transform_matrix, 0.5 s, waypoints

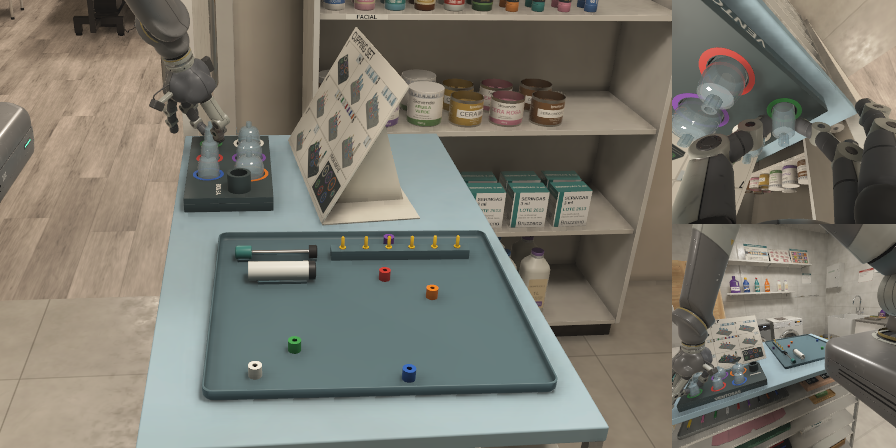R 414 550 62, 27 28 -92, -68 73 3, 25, tips 0 -26 175, 30 95 176, 0 22 178, -30 94 176. Base. Camera 546 -1118 703, 8 88 -46, 100 -7 3
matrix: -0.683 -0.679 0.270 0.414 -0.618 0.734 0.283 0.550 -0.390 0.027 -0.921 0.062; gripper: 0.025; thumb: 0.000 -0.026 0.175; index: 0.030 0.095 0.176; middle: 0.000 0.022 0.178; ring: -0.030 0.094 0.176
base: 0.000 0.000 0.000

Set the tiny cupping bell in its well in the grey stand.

matrix: -0.682 -0.677 0.278 0.414 -0.618 0.736 0.277 0.550 -0.392 0.017 -0.920 0.061; gripper: 0.010; thumb: 0.000 -0.018 0.173; middle: 0.000 0.009 0.174; ring: -0.030 0.095 0.176
